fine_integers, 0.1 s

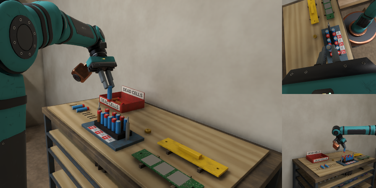R 587 -40 193, -39 -45 -80, -77 64 1, 17. Base. Camera -169 -297 377, 95 16 -26, 18 -98 5
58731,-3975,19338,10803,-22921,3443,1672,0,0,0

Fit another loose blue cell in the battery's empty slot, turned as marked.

58456,-4457,19201,10941,-22510,3725,736,4,11,2
